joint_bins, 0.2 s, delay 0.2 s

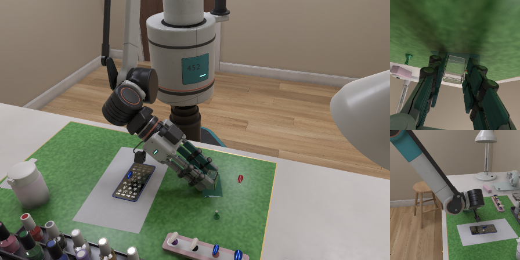R joints 37 67 149 50 83 -84, 716 -268 32, 55 55 -64, -70 71 0, 32. Torso joints 104. Camera 1172 -508 545, -73 35 -59, 44 90 -2

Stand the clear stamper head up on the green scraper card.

128 128 128 128 128 128 103 128
